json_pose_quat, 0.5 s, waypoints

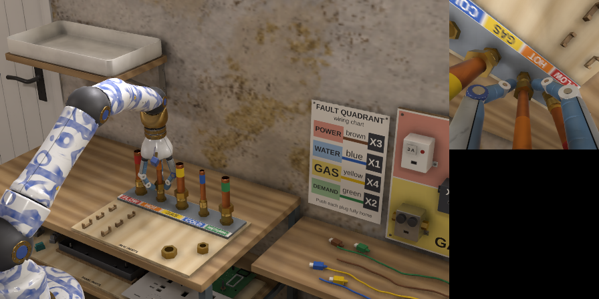R 634 76 71, 1 0 -100, -11 99 0, 28, tips 0 -22 147, 19 11 146, -19 11 147. Base. Camera -629 -1033 994, 74 51 -44, 56 -83 -2
{"arm": {"position": [0.634, 0.076, 0.071], "rotation": [0.003, -0.054, 0.999, -0.001], "gripper": 0.028, "thumb": [0.000, -0.022, 0.147], "index": [0.019, 0.011, 0.146], "middle": [-0.019, 0.011, 0.147]}, "base": [0.000, 0.000, 0.000]}

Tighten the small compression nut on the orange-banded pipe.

{"arm": {"position": [0.634, 0.077, 0.071], "rotation": [0.002, -0.119, 0.993, -0.001], "gripper": 0.008, "thumb": [0.000, -0.009, 0.141], "index": [0.002, 0.001, 0.138], "middle": [-0.002, 0.001, 0.138]}}
